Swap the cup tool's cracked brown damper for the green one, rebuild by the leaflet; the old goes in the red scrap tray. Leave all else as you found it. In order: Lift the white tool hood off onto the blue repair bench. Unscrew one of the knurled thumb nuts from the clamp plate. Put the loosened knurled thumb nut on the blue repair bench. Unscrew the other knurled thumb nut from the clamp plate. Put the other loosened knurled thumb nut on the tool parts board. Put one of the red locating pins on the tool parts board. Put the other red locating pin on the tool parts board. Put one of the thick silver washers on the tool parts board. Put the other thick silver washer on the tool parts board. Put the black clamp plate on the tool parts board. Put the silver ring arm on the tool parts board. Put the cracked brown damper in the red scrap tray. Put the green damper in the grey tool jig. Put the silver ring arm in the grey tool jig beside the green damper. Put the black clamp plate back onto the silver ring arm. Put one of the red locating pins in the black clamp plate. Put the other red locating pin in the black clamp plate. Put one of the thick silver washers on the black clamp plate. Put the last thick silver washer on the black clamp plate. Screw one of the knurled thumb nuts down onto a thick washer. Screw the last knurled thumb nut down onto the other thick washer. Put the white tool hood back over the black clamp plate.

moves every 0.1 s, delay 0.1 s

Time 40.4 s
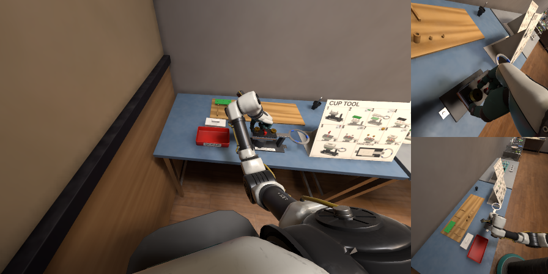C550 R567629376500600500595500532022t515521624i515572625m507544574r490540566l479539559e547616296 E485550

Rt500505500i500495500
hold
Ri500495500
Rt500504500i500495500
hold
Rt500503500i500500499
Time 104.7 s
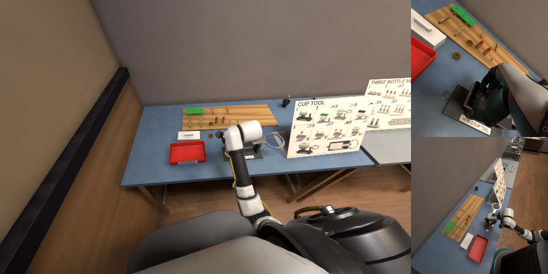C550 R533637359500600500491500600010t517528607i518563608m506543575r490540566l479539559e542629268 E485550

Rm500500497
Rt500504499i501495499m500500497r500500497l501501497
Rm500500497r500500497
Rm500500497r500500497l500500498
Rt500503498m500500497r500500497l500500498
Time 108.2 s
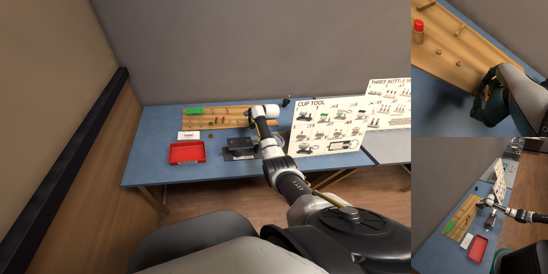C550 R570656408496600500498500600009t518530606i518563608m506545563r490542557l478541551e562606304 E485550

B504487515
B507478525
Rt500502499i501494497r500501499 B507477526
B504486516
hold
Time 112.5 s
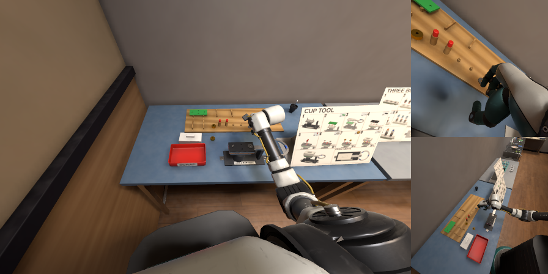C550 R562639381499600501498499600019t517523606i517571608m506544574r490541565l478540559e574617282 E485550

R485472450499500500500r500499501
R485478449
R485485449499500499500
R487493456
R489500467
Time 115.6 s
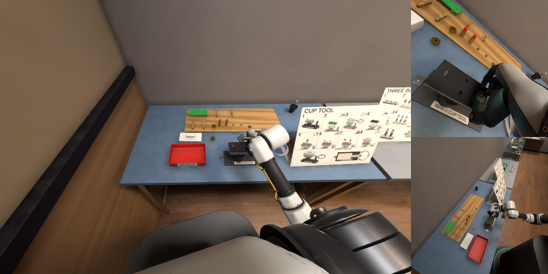C550 R554637353500600500498500600019t517523606i517570607m506544574r490540566l478540559e579622260 E485550

hold
Rt500505500i500495500
hold
hold
Ri500496501
Ri500496501
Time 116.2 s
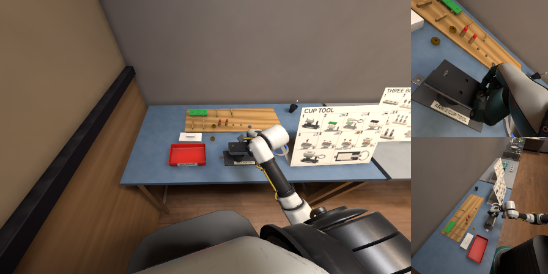C550 R554637353500600500498500600012t517528606i518565607m506544574r490540566l478540559e579622260 E485550

Rt501502500i501496501
Rt501503500i501495500
Rt500499500i500495500
Rt500501499i500499499
Rt500504498i500498498m500500498r500500498l501500499
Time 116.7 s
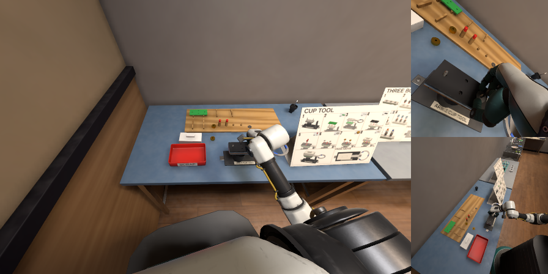C550 R554637353500600500498500600009t518528607i518560608m506544574r490540566l478540559e579622260 E485550

Rt500505498i500498498m500500497r500500497l501500497
R499499500m500500497r500500497
Ri501496499m500500497r500500497l500500498
Rm500500497r500500497l500500498
hold
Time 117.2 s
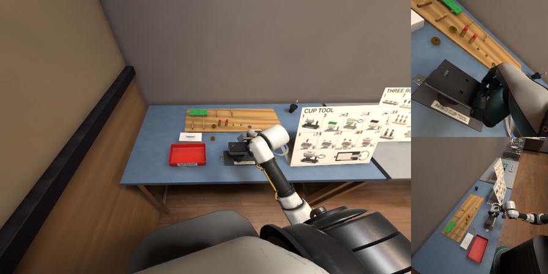C550 R554637353500600500498500600008t518530607i518562608m506544569r490540561l479540555e579622260 E485550

Rm500500497r500500497l501501498
hold
Rm500500497r500501498l500501498
R499496500
R499492500
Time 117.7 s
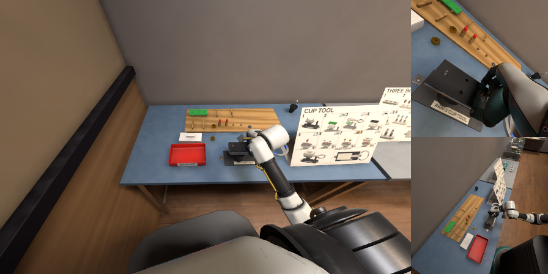C550 R554636353500600500498500600008t518530607i518562608m506544565r490541558l479541553e579622260 E485550

R499489501t498501499m500501499r500501499
R499489501t499502499
R499489500t499502498r499501499
R499488501t499503498i500496498r499501499l500501499
R501486506t500504499i500496499
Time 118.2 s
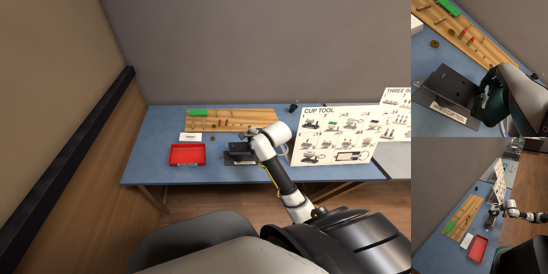C550 R554632353500600500498500600005t517532605i519558606m506545564r490542557l478541552e581620263 E485550

R505486514
R508493519t500503501i500497502m500499510r500498509l501497508
R505498514t500503501i500497502
Rt500503501i500497501
Rt500503501i501496500
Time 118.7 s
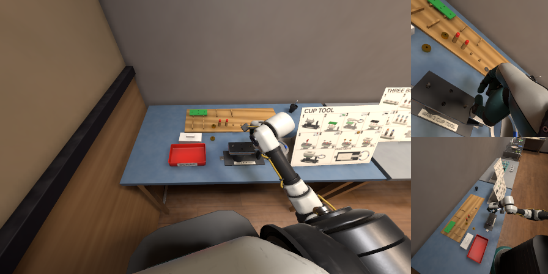C550 R556629359500600500498500600000t518537606i519554608m507544573r490540565l479539559e584617268 E485550

Rt500503500
Rt500504500i500498500 B500499498
Rt500505500 B499497488
Rt500501499i500498499 B499494475
Rt501502498i501497498m500500498r500500498l500501498 B499493472
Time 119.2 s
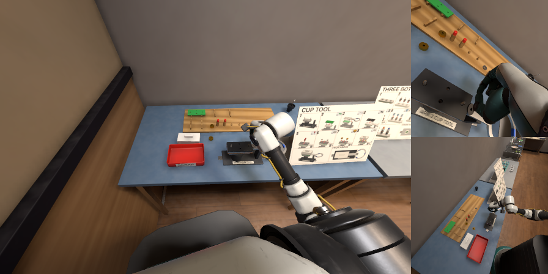C550 R557629359500600500498500600000t517540607i519552609m507544574r490540566l479539560e585617268 E485550

Rm500500497r500500497l500500497 B499495481
Rt500503498m500500497
Rm500500497r500501498l500501498
Rt500502499r500501498
Rm500500498l501501499
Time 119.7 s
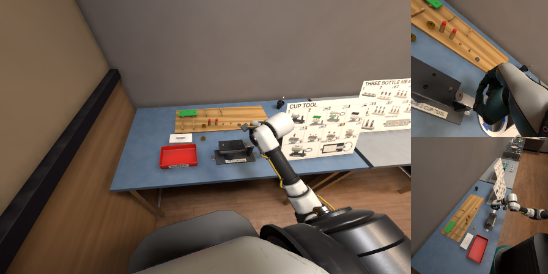C550 R556629359500600500498500600000t517540606i520551608m507544569r490541562l478540556e583618269 E485550

Rl501500499
hold
hold
hold
hold
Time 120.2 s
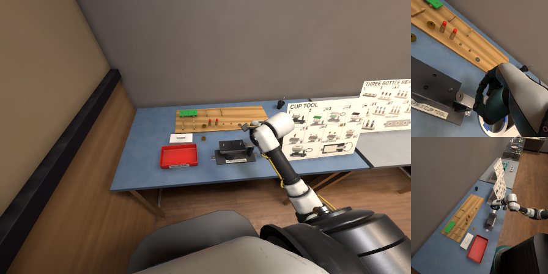C550 R556629359500600500498500600000t517540606i520551608m507544568r490541561l479540555e584617269 E485550

Rt500501499
R498499499500499503500t500499499i500501499
R497500498500498507500t500493501i499509500m500500503r500500502l500500502
R497500497499498510500t500486501i498518500m500500505r500499503l500499504
R496500497499498512500t499486501i497517500m500500505r500499503l500499504
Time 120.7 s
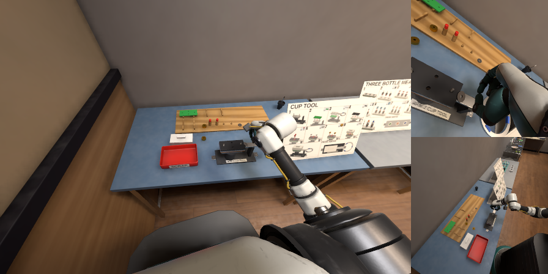C550 R556629359492600500496500600005t517533607i519561608m507544571r490540563l479540557e592612267 E485550

R495500497499498512500t499490501r500500502
R494500497500497512500t500496499i499503500r500500502
R494500497500497512500
R495501498499498512500t500500499
R494506498499499510500
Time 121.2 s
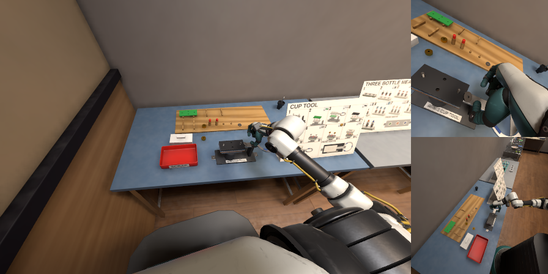C550 R553630357472596497492500600019t517523606i517570608m507544574r490540566l479539560e609595264 E485550

R493510499500499506500
R494508499500499503500
hold
hold
hold
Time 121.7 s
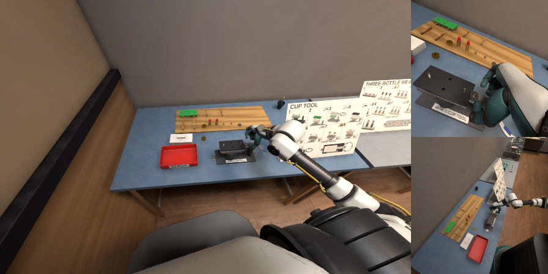C550 R551633356466594497491500600019t517524606i517570608m507544574r490540566l479539560e609596263 E485550

R498504501
R496509501
R495510500
R495508500
R496506500
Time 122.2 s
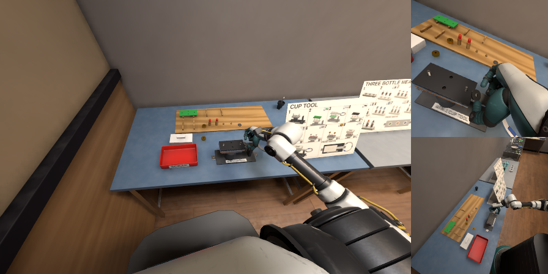C550 R550636357466594497490500600019t517524606i517570608m507544574r490540566l479539560e604603261 E485550

R497504500
R498502499
hold
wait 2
Rt501505500i501495500
hold
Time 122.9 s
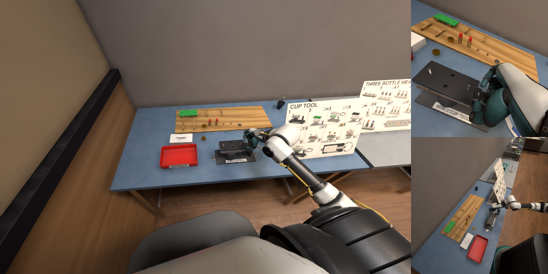C550 R550638356466594497491500600018t517524606i517570608m507544574r490540566l479539560e602605261 E485550

Ri500495500
Ri500495500
Rt500501500i501495500
Rt500502500i501495500
Rt500500499i500499499
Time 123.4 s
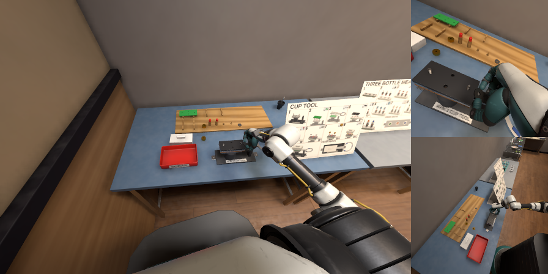C550 R550638356466594497491500600010t518528606i518562608m507544574r490540566l479539560e602605261 E485550

Rt500503498i500498498m500500497r500500497l500500497
Rl501500497
Rt501504499i501496499m500500497r500500497
Ri501495499m500500497r500500497l501501498
Rt500503499m500500497l501500498
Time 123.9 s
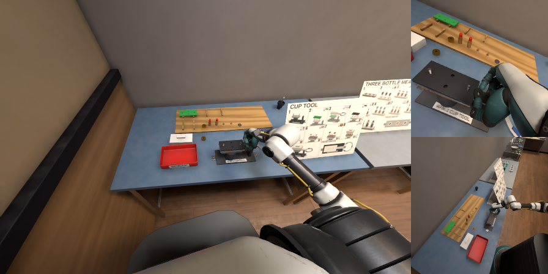C550 R550638357466594497491500600009t518530606i518563608m507544571r490540563l479539557e602605261 E485550

Rm500500497r500500497l500500498
Rm500500497r500501497l500500498
R499496501
R501493501m500500497r500501498l500501498
R502490501
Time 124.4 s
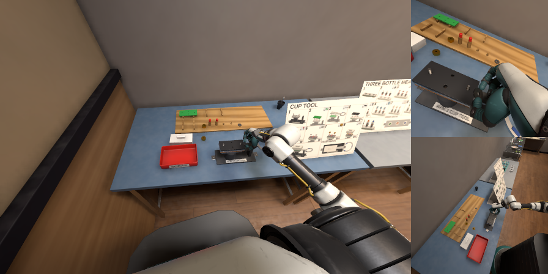C550 R550637357466594497491500600008t518530607i518562608m507544566r490541558l479540553e603603261 E485550

R502490500
R500493500m500501499r500501499l500501499
R499496500
hold
hold
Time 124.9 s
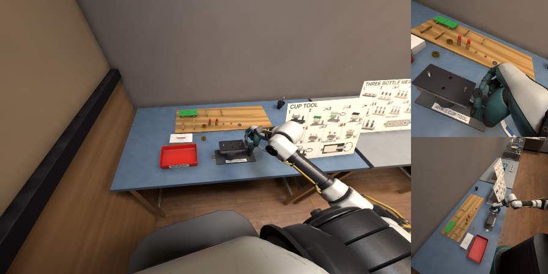C550 R551634357466594497491500600009t518530607i518562608m507545564r490542557l478541552e606599262 E485550

hold
R500490502
R501483507500500499500
R505489521501500495500
R507504535501500493500
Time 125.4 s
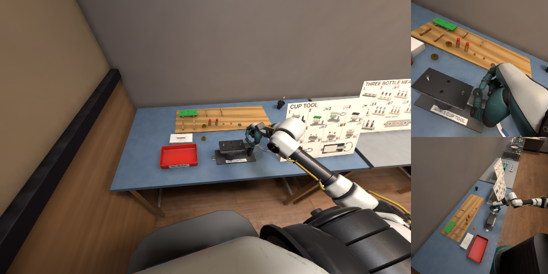C550 R553631362470595498491500600009t518530607i518562608m507545563r490542557l478541552e606599266 E485550

R508515545501500491500
R509519548501500490500
R510521549501500489500
R511521549502500489500
R511521548502501489500
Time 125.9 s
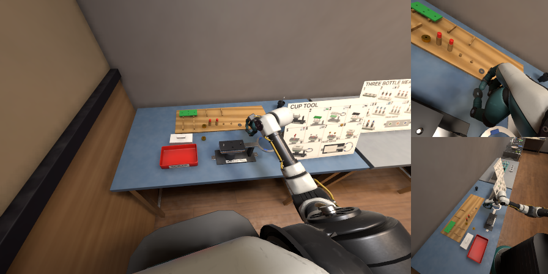C550 R558640384484599498490500600009t518530607i518562608m507545563r490542557l478541552e578614283 E485550

R512521548502501489500
R512521547502500489500
R511520546502500490500
R510521541502500491500
R509522534503501492500
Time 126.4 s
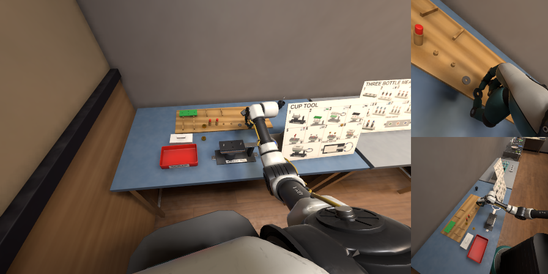C550 R565653409500600500490500600009t518530607i518562608m507545563r490542557l478541552e560607303 E485550

R506522522502501493500
R502521510
R501514502
R500507499
hold
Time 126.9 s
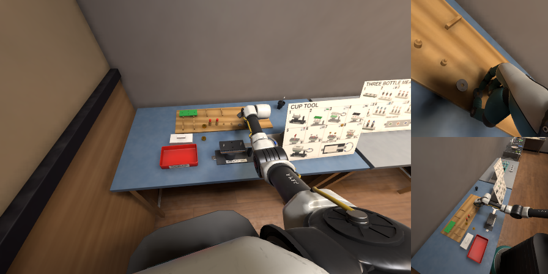C550 R566660414505600501491499600009t518530607i518562608m507545563r490542557l478541552e554601311 E485550

R500500498
hold
Rt500502499i500497499r500501500
Rt500501500i500499500r500501500
Rt500499500i500501500r500499500
Rt500496501i500504500r500499500
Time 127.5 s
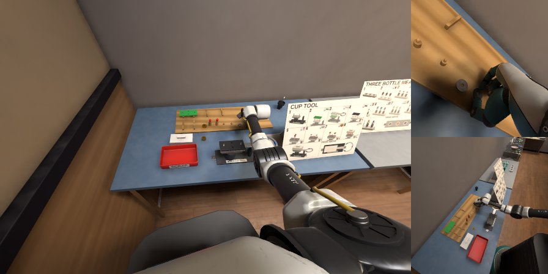C550 R566660414505600502491499600009t518530607i518563608m507545563r490542557l478541552e554601311 E485550

Rt499494500i499507500m500500501
R500499498t499492500i499509500m500499505r500499504l500499504
R500497497t499492500i499508500m500498507l500499503
R498487495i499506500m500499507l501497504
R495478490500500501500t500499500i499502500m500500505r500500505l501498503
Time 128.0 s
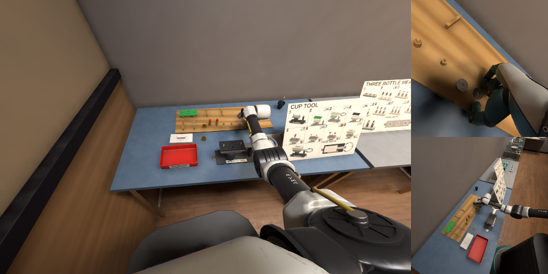C550 R566659413505600502491499600023t517520607i517573607m507543571r491540561l478540555e555602310 E485550

R488478478500500502500t500503500i500498500l501499503
R482485466499500503500m500500502
R481491465499499503500i500498500r499500502l500500501
R484494472499499503500l500500501
R490497484r500500501
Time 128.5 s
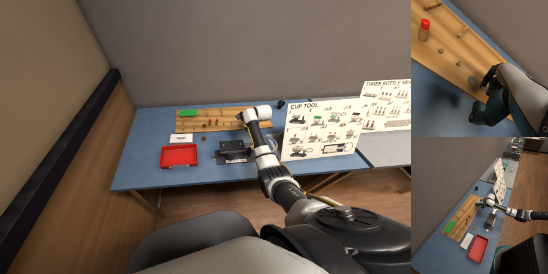C550 R559652400501600501490499600019t517523607i517571607m507543574r490540566l479538559e559614296 E485550

Rl500501501
R499498499499500501500
hold
hold
R499498498i500500502
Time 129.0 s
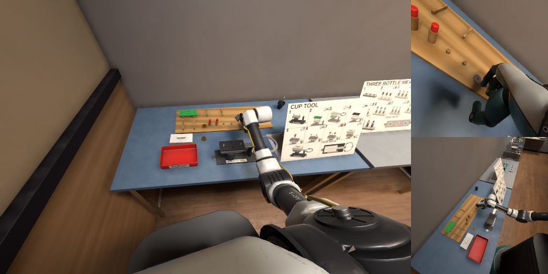C550 R558652399500600500490500600019t517523607i517571608m507543574r490540566l479539559e559614295 E485550

Rt501496507i500507510m499501510
Rt501484516i501520517m498512533
Rt500472516i503529513m499541547
Rt499472508i506524505m500554536
Rt498482501i506512500m502544515
Rt498492498i504504499m501526502
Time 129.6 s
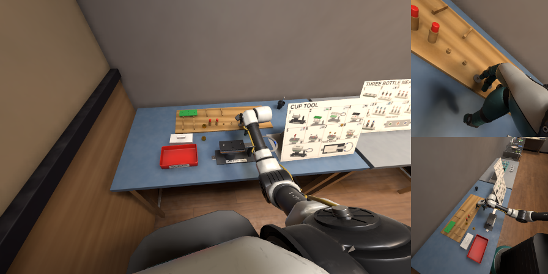C550 R558652399500600500490500600089t517493624i521604625m505589625r490540566l479539559e559614295 E485550

hold
hold
R496490493t500508501i500497500m500495500
R492481486t500518502i500490500m500488500
R488469479t500516501m500488500
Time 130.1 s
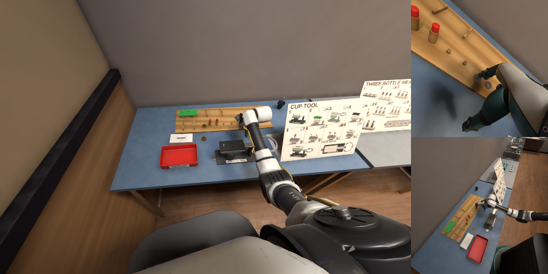C550 R557650397500600500490500600092t515493624i523599627m506602625r490540566l479539559e560615293 E485550

R485463473t500506500i501494498m500488500
R483458470t500503500i501500499m500495500
R482459469i500496500m500496500
R480463466t500506500i500498500m500499500
R478469462t500501500i500497500m500498500
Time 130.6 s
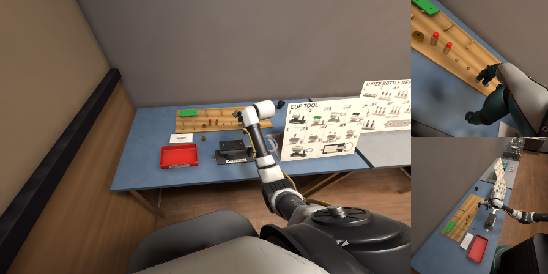C550 R550632384500600501491499600068t515506624i524589625m506589625r490540566l479539559e561619288 E485550

R475479457499500500500t500504500m500497500r500500499
R473488454t500498500m500499500r499500500
R473497454
R475501457
R480505466
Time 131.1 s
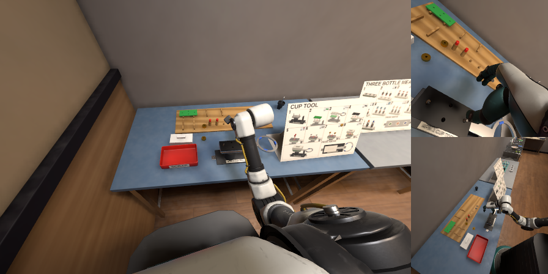C550 R538626363500600501491499600066t515507624i524588625m506587625r490540566l479539560e548627275 E485550

R485506476r501500500
R492504487
hold
hold
hold
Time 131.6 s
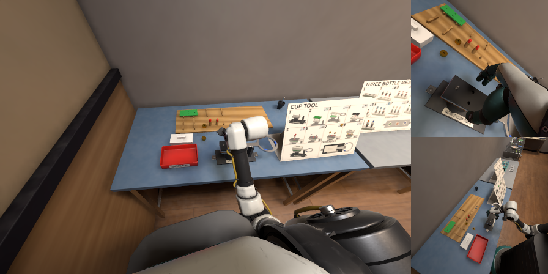C550 R534628355500600500491500600066t515506624i524588625m506587625r490540566l479539560e541628269 E485550

hold
R498507500
R497514500
R498518499
R499515499
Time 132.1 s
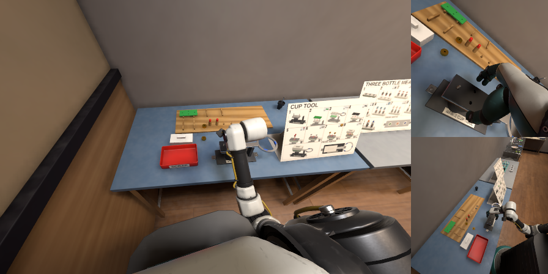C550 R533632355500600500491500600066t515506624i524588625m506587625r490540566l479539560e541629266 E485550

R499509500
hold
hold
R499498499
hold
Rt500512500i500488500m500488500
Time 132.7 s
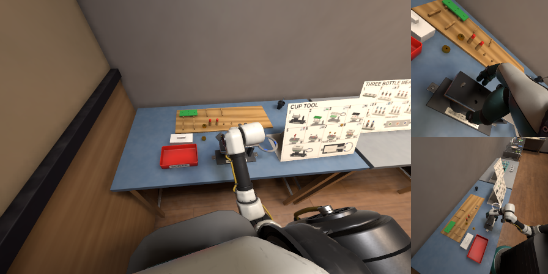C550 R533635355500600500491500600066t515506624i524588625m506587625r490540566l479539560e542630265 E485550

hold
Rt500510500i500490500m500494500
Rt500502500i499501500m500500499
Rt500509499i499498500m500497499r500500497l500500498
Rt501515498i499495499m500494498l501500497
R499495500t501514498r500500497
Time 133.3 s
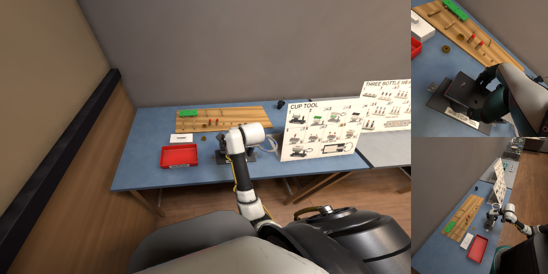C550 R533635355500600500491500600052t515514625i523581626m506581625r490540564l479539558e542630265 E485550

R499489500t501516498i500490499m500490498r500500497l501501498
R499483500l500500498
R499481500r500500497l500500498
R498482504500501500500l500500498
R497482513500503500500i499492499r499500497l500501498
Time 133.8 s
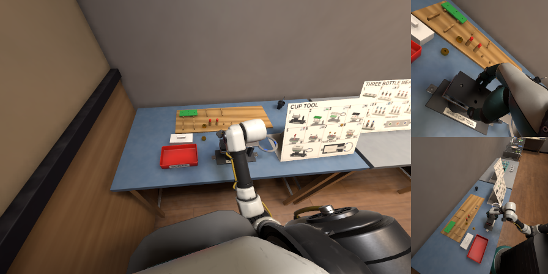C550 R533629355500600500491500600051t515514625i524580625m506580625r491540560l479540555e541628269 E485550

R495489527500505500500
R493501541500506500500r500501498l500501498
R492511551500507500500
R492514554500508499500
R492515554500509499500r499501499l500501499
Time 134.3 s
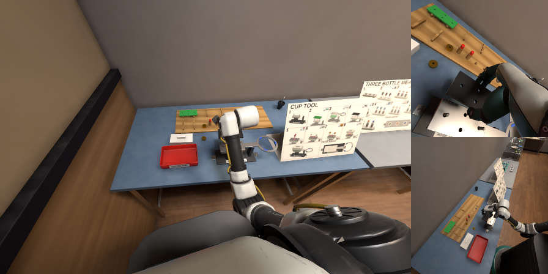C550 R530630376500600499502501600051t515514625i524580625m506580625r490541557l478541552e536622284 E485550

R491515553501509500500
R492515551501509500500
R492514550502508500500r500502499
R494512544502507499500
R495509533501506500500
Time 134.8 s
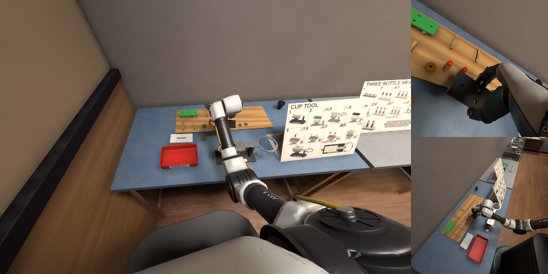C550 R527638399500600499515501599051t515514625i524580625m506580625r490543556l478542551e530611301 E485550

R497504521501504500500
R498500509
hold
hold
hold
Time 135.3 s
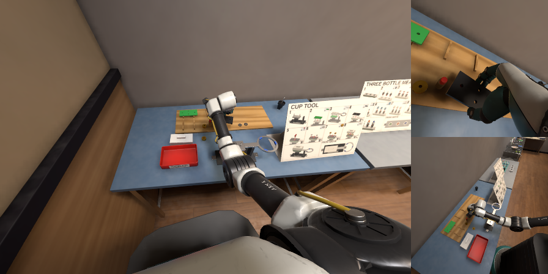C550 R526640407500600499519501598051t515514625i524580625m506580625r490543556l478542551e529607305 E485550

hold
hold
R499498498
hold
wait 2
B500500501
